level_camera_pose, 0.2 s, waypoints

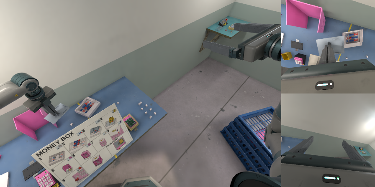R 306 234 471, -32 29 90, 87 -28 40, 128. L -503 646 382, -7 100 3, 43 0 90, 3. Base. Camera 855, 0 78 63, 100 0 0
R576558368468529590587472540128 L374661345493600503543500590003 B500500500

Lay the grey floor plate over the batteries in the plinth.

R577558368 L383671360492600504541500591000
